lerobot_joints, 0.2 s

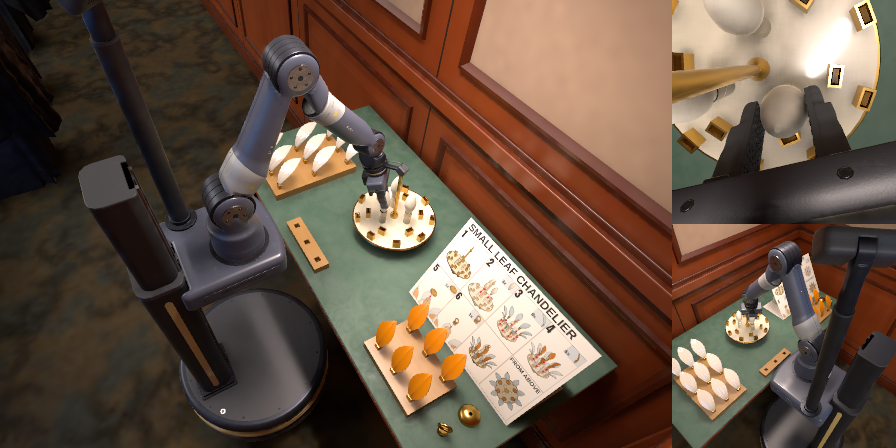R joints 2 36 102 -21 30 55, 503 -58 132, 22 -19 -96, -65 -76 0, 34. Torso joints 559. Base. Camera -55 -752 1096, 31 55 -78, 88 -48 1
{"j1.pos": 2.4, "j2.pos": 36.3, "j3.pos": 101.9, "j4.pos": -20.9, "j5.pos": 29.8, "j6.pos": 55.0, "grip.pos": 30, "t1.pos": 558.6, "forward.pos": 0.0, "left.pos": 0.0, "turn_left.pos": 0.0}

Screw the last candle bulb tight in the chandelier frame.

{"j1.pos": 0.3, "j2.pos": 37.7, "j3.pos": 99.1, "j4.pos": -24.0, "j5.pos": 36.3, "j6.pos": 77.1, "grip.pos": 18, "t1.pos": 558.8, "forward.pos": 0.0, "left.pos": 0.0, "turn_left.pos": 0.0}
